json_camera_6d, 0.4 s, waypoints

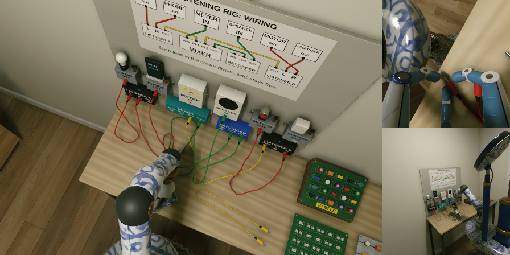R -131 305 1248, -24 78 57, 33 -49 81, 26, tips 0 -21 133, 18 10 133, -18 10 133. Base. Camera 1282, 1 -38 -93
{"arm": {"position": [-0.131, 0.305, 1.248], "rotation": [-0.912, -0.383, 0.144, 0.332, -0.487, 0.808], "gripper": 0.026, "thumb": [0.000, -0.021, 0.133], "index": [0.018, 0.010, 0.133], "middle": [-0.018, 0.010, 0.133]}, "base": [0.000, 0.000, 0.000]}

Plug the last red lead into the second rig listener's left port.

{"arm": {"position": [-0.129, 0.301, 1.248], "rotation": [-0.880, -0.443, 0.168, 0.386, -0.463, 0.798], "gripper": 0.026, "thumb": [0.000, -0.021, 0.133], "index": [0.018, 0.011, 0.133], "middle": [-0.018, 0.010, 0.133]}, "base": [0.000, 0.000, 0.000]}
